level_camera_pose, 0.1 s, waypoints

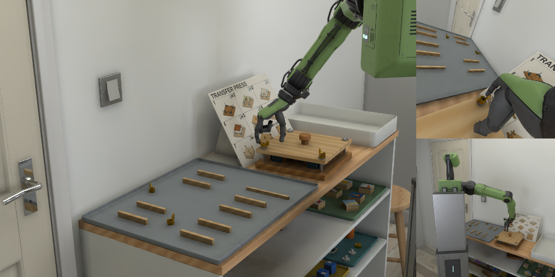R 192 666 1998, 0 100 -7, -99 -1 -12, 43, tips 15 8 125, 16 87 125, 6 44 74, -10 40 66. Base. Camera 766, -1 31 95, 100 2 0
R548666750500600493401499488043t500500500i500500500m500500500r500500500 B500500500

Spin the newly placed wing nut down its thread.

R551666753501600494401501488043t500501500i498501500r500500499
